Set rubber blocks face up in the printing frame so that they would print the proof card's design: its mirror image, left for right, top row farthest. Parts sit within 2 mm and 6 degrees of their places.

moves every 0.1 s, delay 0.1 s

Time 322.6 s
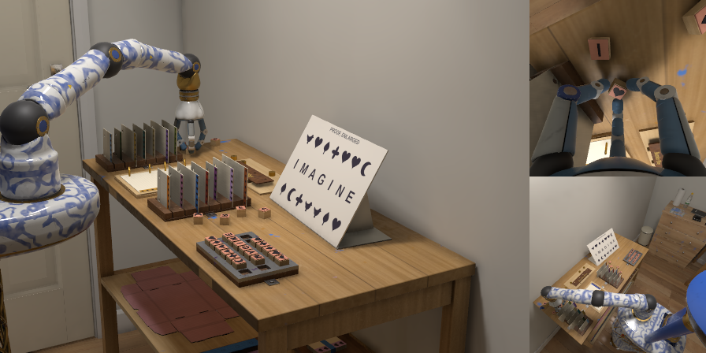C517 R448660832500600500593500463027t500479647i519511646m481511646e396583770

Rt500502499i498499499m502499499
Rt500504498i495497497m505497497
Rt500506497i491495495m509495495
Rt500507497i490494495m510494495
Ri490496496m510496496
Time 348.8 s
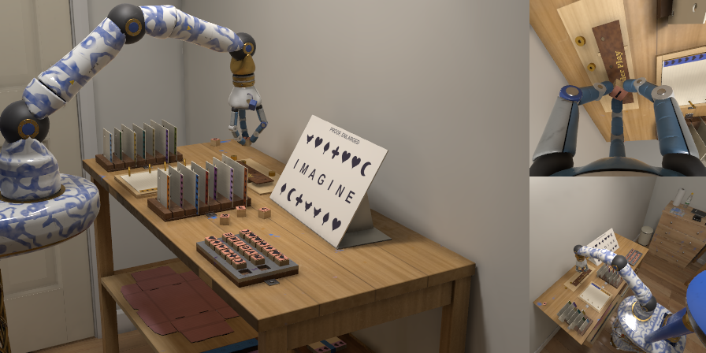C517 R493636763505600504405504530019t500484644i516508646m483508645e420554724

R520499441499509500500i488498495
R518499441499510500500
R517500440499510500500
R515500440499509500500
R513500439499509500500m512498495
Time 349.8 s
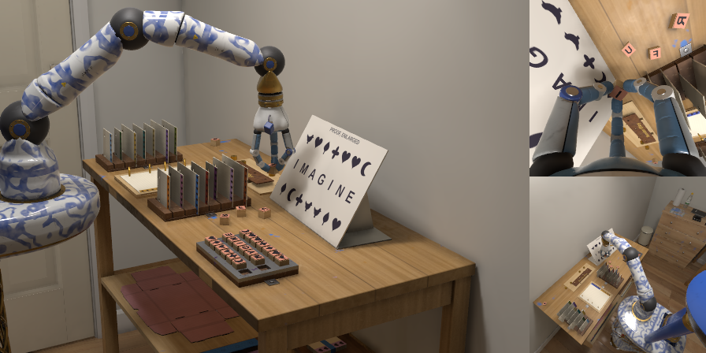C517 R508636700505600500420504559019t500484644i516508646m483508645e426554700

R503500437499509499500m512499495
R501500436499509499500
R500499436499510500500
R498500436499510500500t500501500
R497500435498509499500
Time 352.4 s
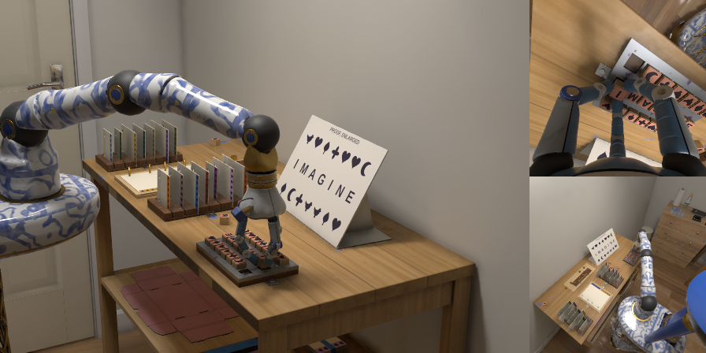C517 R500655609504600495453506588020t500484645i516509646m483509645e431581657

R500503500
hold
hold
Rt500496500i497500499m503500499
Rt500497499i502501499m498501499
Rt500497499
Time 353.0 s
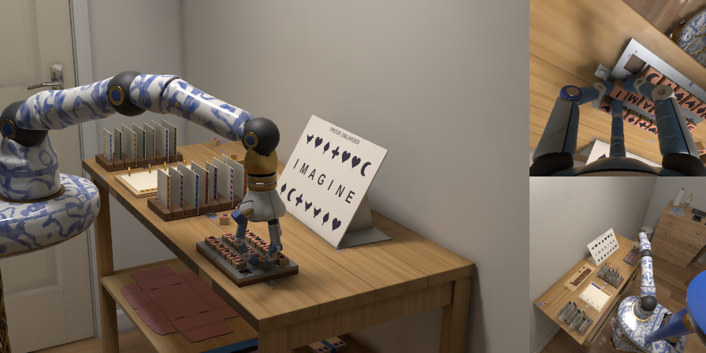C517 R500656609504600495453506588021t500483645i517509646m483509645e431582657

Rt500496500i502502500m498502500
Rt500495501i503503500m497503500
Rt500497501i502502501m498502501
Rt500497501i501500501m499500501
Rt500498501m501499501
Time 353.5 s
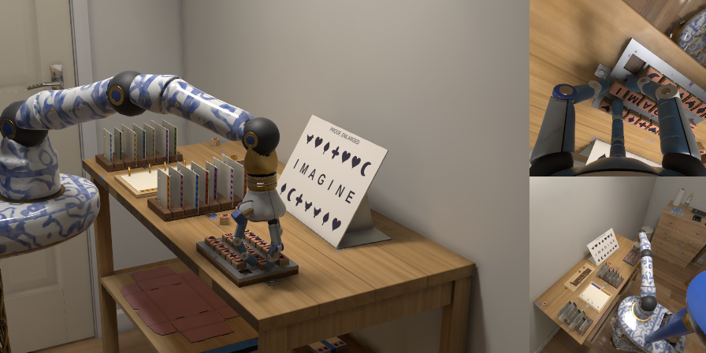C517 R500656609504600495453506588031t500477645i520511645m480512645e431582657

hold
Rt500499501i499500500
hold
Rt500499501
R500499500t500497501i504503501m495503501
R500492501500501501500t500492500i509506500m490506500
R500483503500502501500t500490500i511506500m489507500
R500472513500506500500m492505500
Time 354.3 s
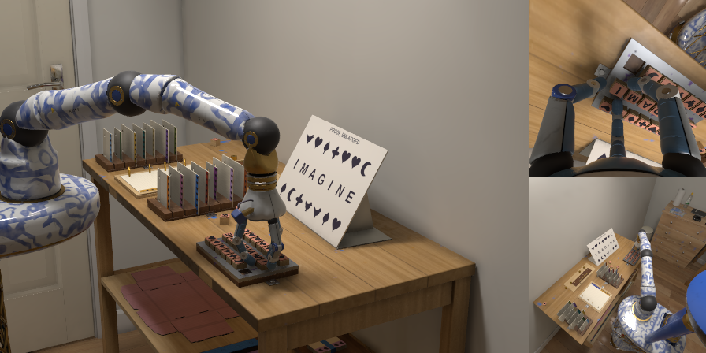C517 R500655609503600495453506588039t500471647i523513647m477513647e431582657

R499462526501511500500
R498452545501519500500i502501500
R497449558501525500500e491452541
R497452566502528500500
R497459568502529500500
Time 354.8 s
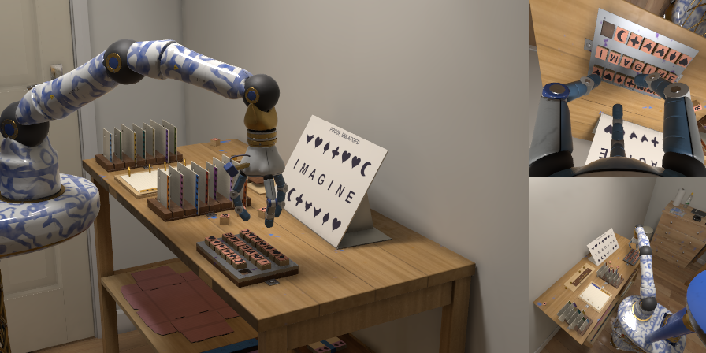C517 R500635626503600496477505597056t500464647i531518646m469518646e428564669

R497474569502530501500
R497487570502530501500
R498497569502530501500
R498499568502530501500
R497500568502529501500
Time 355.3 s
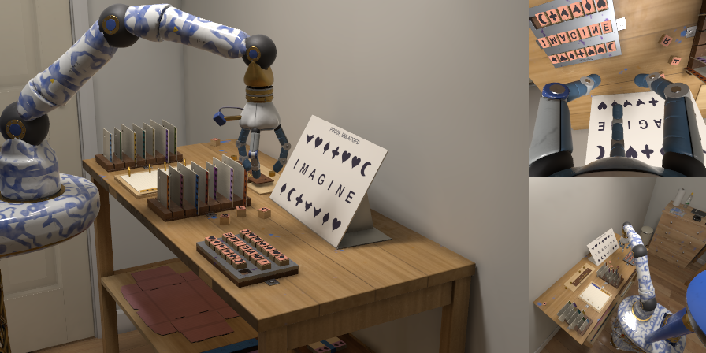C517 R499623662502600498530502595056t500464647i531518646m469518646e422550690

R498500567502528501500
R498500561502527501500
R498499552501523501500
R498500534501515500500
R499500518501508500500
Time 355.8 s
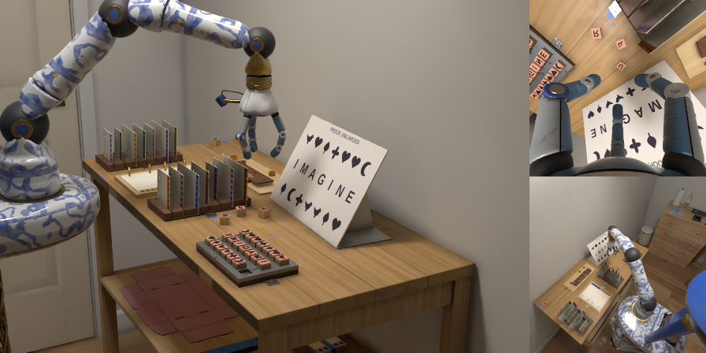C517 R499623694500600500571500570056t500464647i531518646m469518646e419547705

R500500506
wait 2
R500500500500500500500
hold
B500501500
B500505500
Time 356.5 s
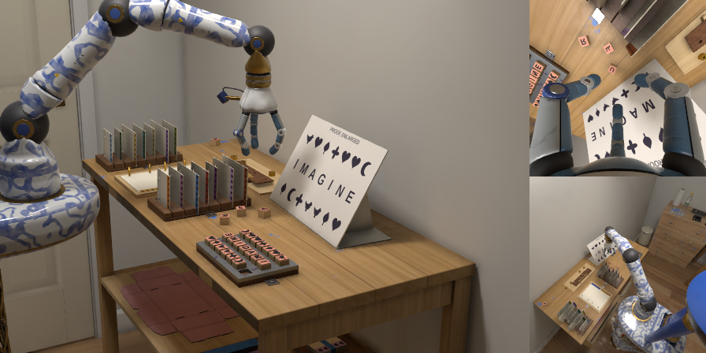C517 R499624699500600501576500565056t500464647i531518646m469518646e419547707

B500512500
B500521500
B500530500
B500537500
B500544500
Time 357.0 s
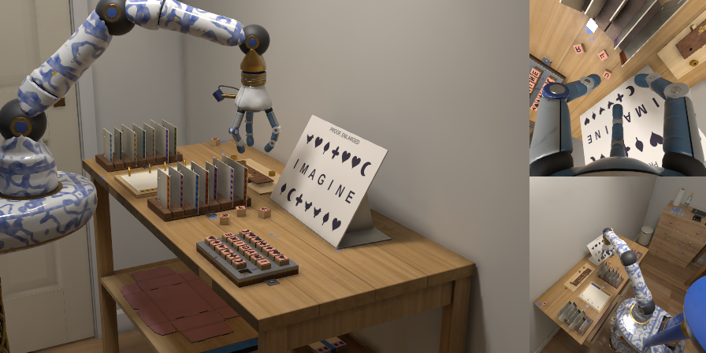C517 R495624706500600501576500565056t500464647i531518646m469518646e415547714

B500550501
B500554501
B500557500
B500558500
B500558500
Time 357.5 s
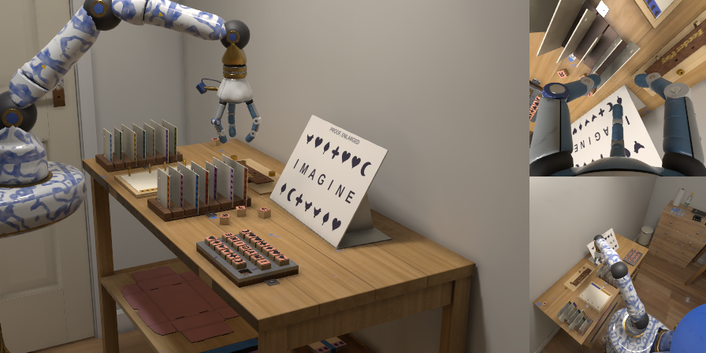C517 R483624730500600501576500565056t500464647i531518646m469518646e403547737

B500555501
B500552500
B500547500
B500541500
B500534501
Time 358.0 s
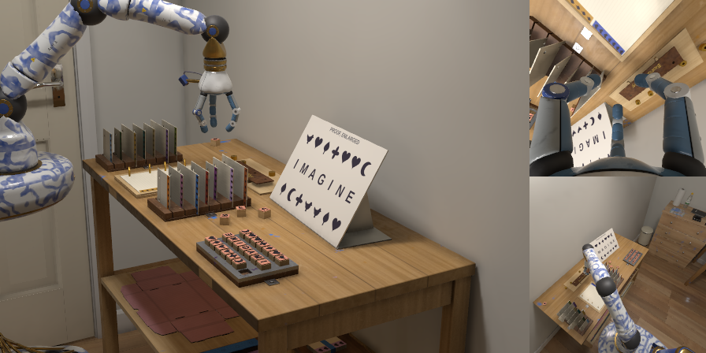C517 R470624754500600500576500565056t500464647i531518646m469518646e390547762

B500526500
B500517500
hold
hold
hold
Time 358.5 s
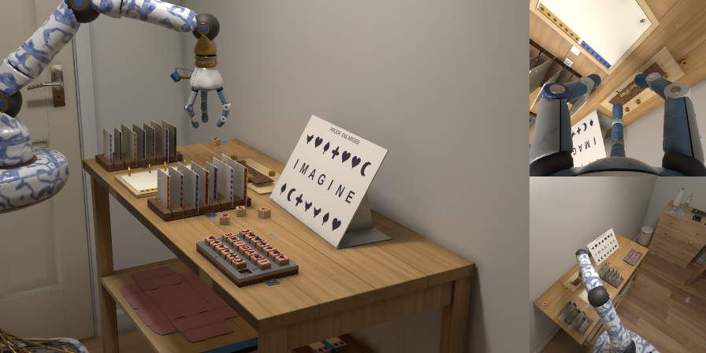C517 R464623765500600500576500565056t500464647i531518646m469518646e384547773

hold
hold
hold
R500500503500502500500
R500500510500504500500
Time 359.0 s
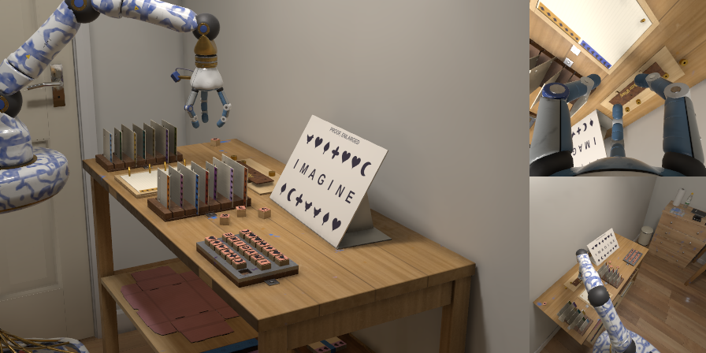C517 R465624765500600501576500565056t500464647i531518646m469518646e385547773

R500500524500510499500
R499500538501516499500
R499499551501522499500
R499499559501526499500
R499500563501527498500
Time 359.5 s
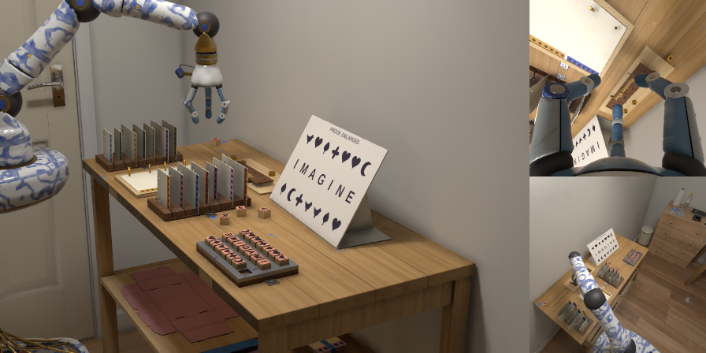C517 R465624780501600501589498547056t500464647i531518646m469518646e384547779

R499500564502527498500
R500501564503528499500
R500503563503528499500
R500509563502527499500
R499517564502527498500
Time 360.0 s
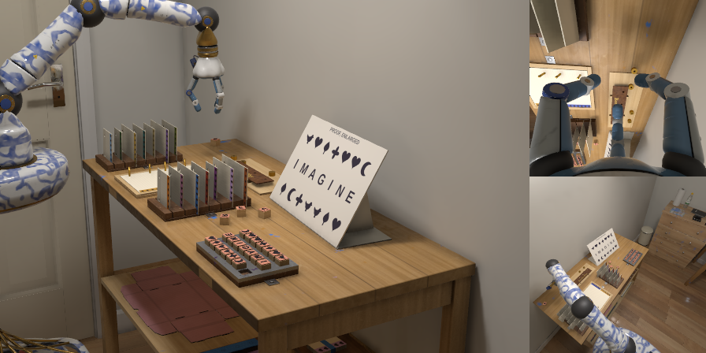C517 R465624813504600503600496498056t500464647i531518646m469518646e383553794

R500529565503528498500
R500538563504527499500
R500544557504525499500
R500545550503522499500
R500540535502516499500
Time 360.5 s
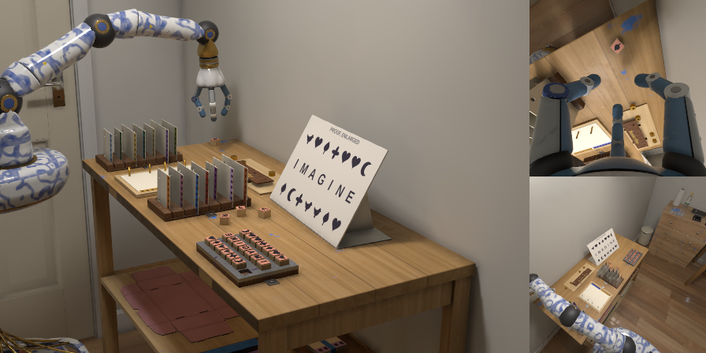C517 R466640846507600504588496452056t500464647i531518646m469518646e387571810

R501534520502509499500
R501522508502504499500
R501511502
R500504500
hold
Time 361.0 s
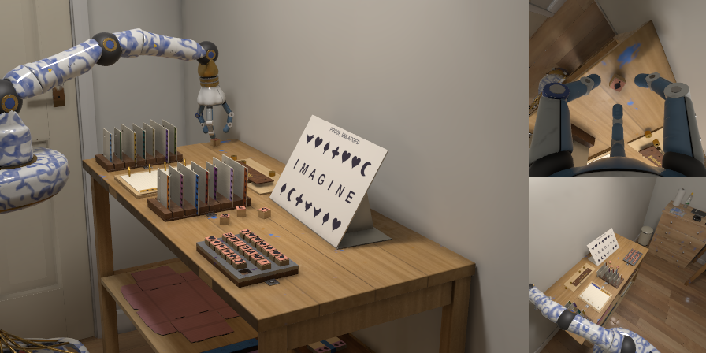C517 R466654856509599505579497438056t500464647i531518646m469518646e389583815

hold
hold
R501502500t500506500i495498500m505497500
R501506499499499501500t500512500i491495500m509495500
R501510499t500512500i490494500m510494500
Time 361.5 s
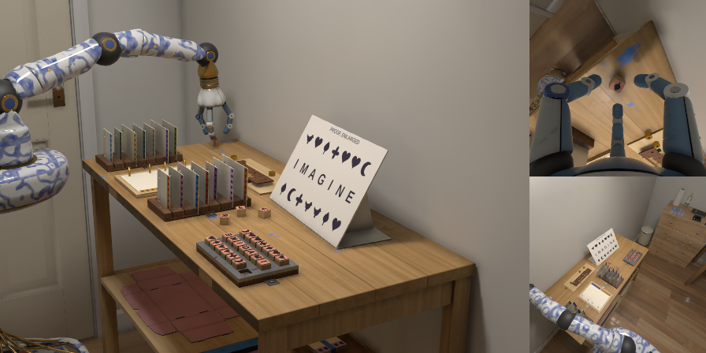C517 R466655856509599506579497438051t500467647i529517646m471517647e388582815

R501512499t500513500i490494500m510494500
R500510500t500505500i491495500m509495500
R500507500t500506500i496498500m504498500
Rt500503500i496498500m504498500
Rt500504498i497498498m504498498
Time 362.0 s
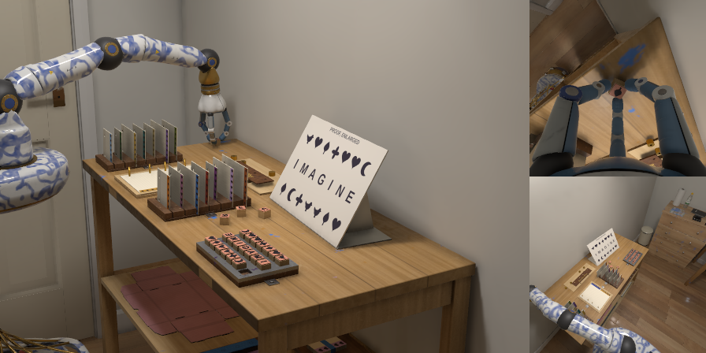C517 R466660856508600505579497439024t500481647i518510647m482510647e390586815

Rt500505497i492496496m508496496
Rt500507496i490495494m510495494
Rm510495495
Ri490496496
hold
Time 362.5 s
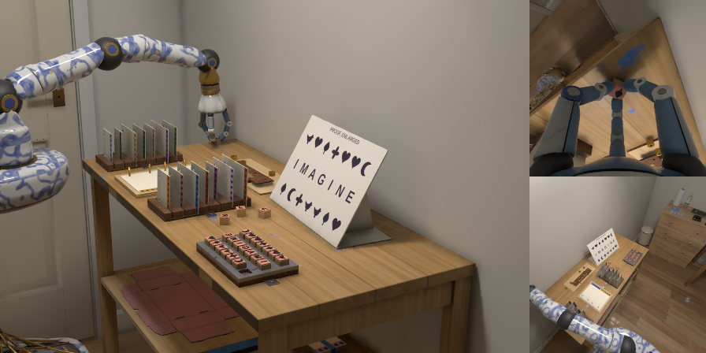C517 R466660856508600505579497439019t500485645i517508645m483508646e390586815

R500496499
R500489497500499501500i490497496
R499474489499495501500m510497496
R499461478499490500500
R498452461498482500500
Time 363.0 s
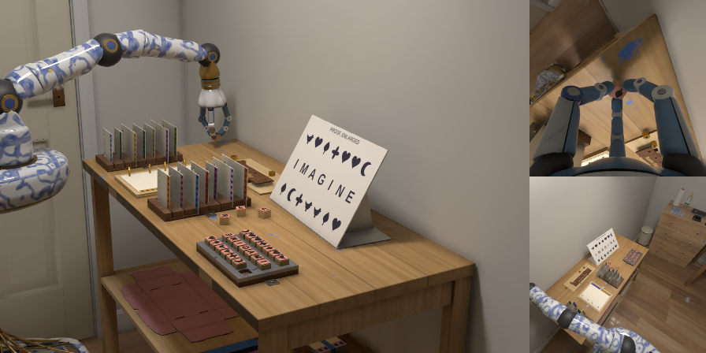C517 R466653853507600505582497443019t500485645i517508646m483508646e389583814

R497450447497475501500e487452479
R496449439497471501500t500504499
R496452436497470501500
R496462435497469502500
R497475434496468502500t500504498m511497495
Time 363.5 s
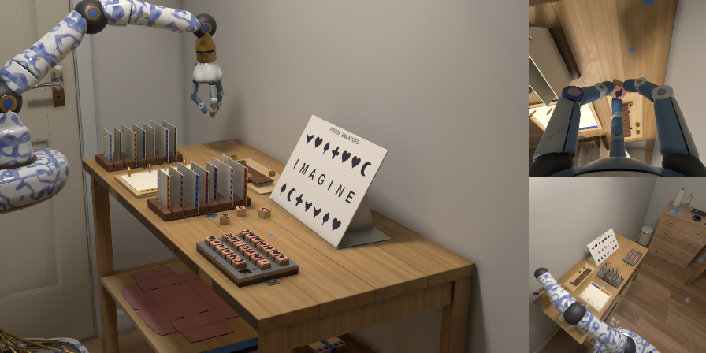C517 R464628825506600504599495486019t500485645i517508646m483508646e383558802

R497487434496468502500
R496495434497468502500i489497495
R496499435498469502500
R497500436498470502500
R498500443498473502500
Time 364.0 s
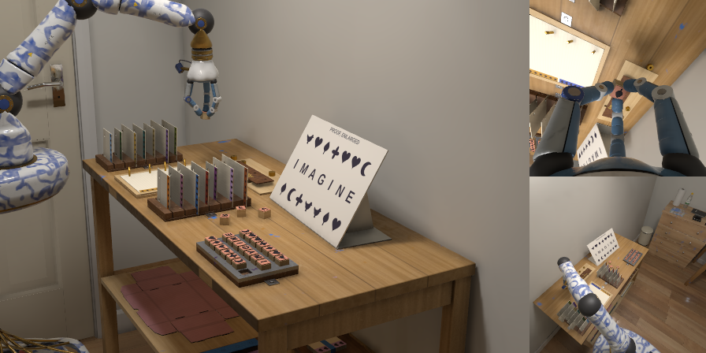C517 R461623791502600502591497542019t500485645i517509646m484509646e380546785

R498500452498477502500i489498495
R498500469499485501500
R499500484499492501500
R499500494
R500500498
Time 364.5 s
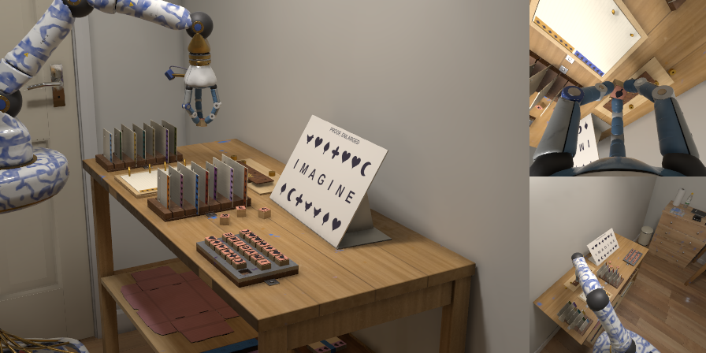C517 R460624773500600500574500567019t500485645i516509645m484509646e380544776

Ri489497495
Rt500503499
hold
B500497500
B500490500
Rm512497495 B500481500
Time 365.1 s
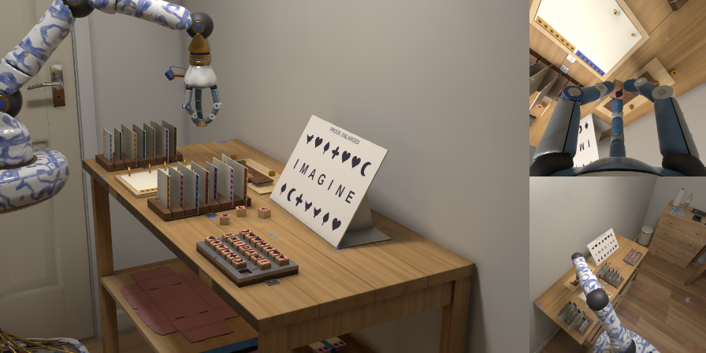C517 R460624772500600499575501567019t500485645i516509645m484509646e381544775

B500474500
B500467500
B500461500
B500454501
B500449501
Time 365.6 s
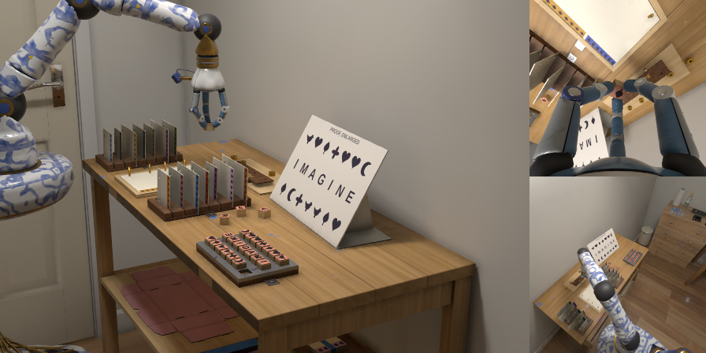C517 R467624759500600499575501567019t500485645i516509645m484509646e387544762

Ri488497495 B500445500
B500443500
B500441500
B500440501
B500439500
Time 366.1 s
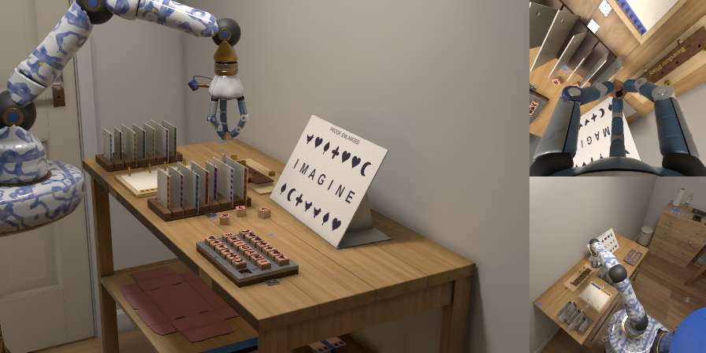C517 R480624734500600499574501567019t500485645i516509645m484509646e400544737

Rm512498495 B500440500
B500443500
Rt500502499 B500447501
B500451501
B500456500
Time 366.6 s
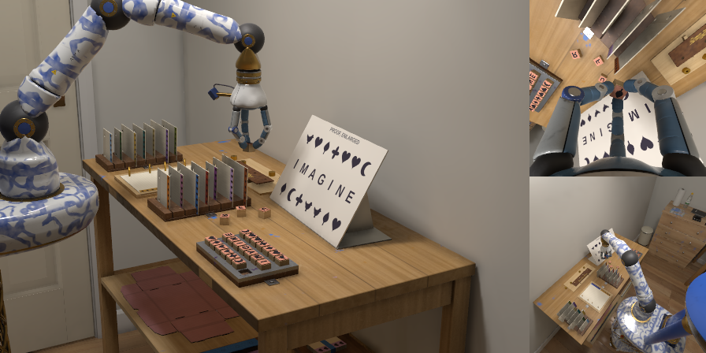C517 R494624708500600500574501567019t500485645i516509645m484509646e414544711

B500463500
B500470500
Ri488498495 B500476500
B500484500
B500492500
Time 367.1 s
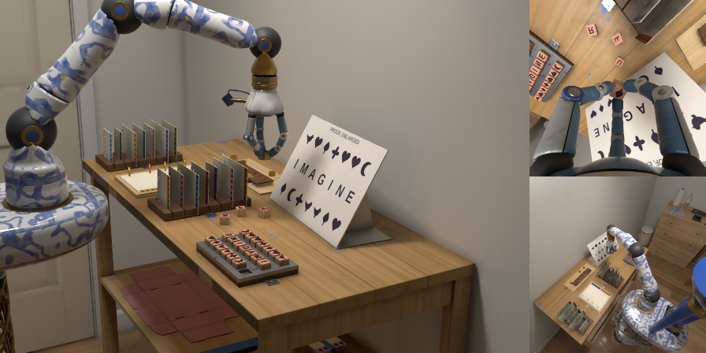C517 R503624692500600500574501567019t500485645i516509645m484509646e423544695

hold
hold
hold
R499500496500498500500
R498500489500495500500
